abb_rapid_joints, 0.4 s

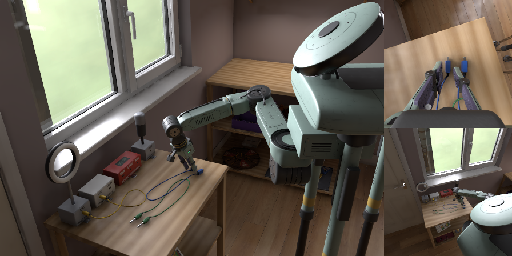R joints 85 104 -100 107 90 -96 150, 573 -334 793, -25 -28 -93, -76 65 0, 24. Torso joints 596. Base. Camera 456 957 1664, 7 -88 -47, -100 -6 -3
MoveAbsJ [85.2,104.4,-100.1,106.7,90.3,-95.6,150.2], vmax, fine, tool0;
g_MoveTo 24.4;
Set_torso [596.5];
Set_base [0.0,0.0,0.0];

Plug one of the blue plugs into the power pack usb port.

MoveAbsJ [85.1,103.7,-100.7,106.8,89.5,-95.1,150.5], vmax, fine, tool0;
Set_base [-0.1,0.0,0.0];
